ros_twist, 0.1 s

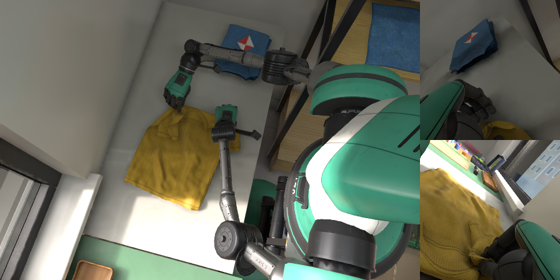R 486 -299 39, 9 34 -94, 22 91 35, 0, tips 19 42 124, 22 57 127, 4 46 125, -13 47 122, -28 49 109. L 289 -288 29, 0 -7 -100, -9 99 -7, 33, tips 15 -23 124, 21 -71 125, 4 -71 125, -13 -71 122, -27 -73 109. Base. Camera 247 195 1199, 8 -32 -94, -97 -24 0

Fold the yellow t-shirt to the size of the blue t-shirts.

right_twist: {linear: {x: 0.000, y: 0.000, z: 0.000}, angular: {x: 0.00, y: 0.00, z: 0.00}}
right_gripper: {position: 0.000}
right_thumb: {thumb_x: 0.000, thumb_y: 0.000, thumb_z: 0.000}
right_index: {index_x: 0.000, index_y: 0.000, index_z: 0.000}
right_middle: {middle_x: 0.000, middle_y: 0.000, middle_z: 0.000}
right_ring: {ring_x: 0.000, ring_y: 0.000, ring_z: 0.000}
right_little: {little_x: 0.000, little_y: 0.000, little_z: 0.000}
left_twist: {linear: {x: 0.005, y: 0.001, z: 0.104}, angular: {x: 0.00, y: 0.00, z: 0.00}}
left_gripper: {position: 0.033}
left_thumb: {thumb_x: 0.000, thumb_y: 0.000, thumb_z: 0.000}
left_index: {index_x: 0.000, index_y: 0.000, index_z: 0.000}
left_middle: {middle_x: 0.000, middle_y: 0.000, middle_z: 0.000}
left_ring: {ring_x: 0.000, ring_y: 0.000, ring_z: 0.000}
left_little: {little_x: 0.000, little_y: 0.000, little_z: 0.000}
cmd_vel: {linear: {x: 0.000, y: 0.000}, angular: {z: 0.00}}
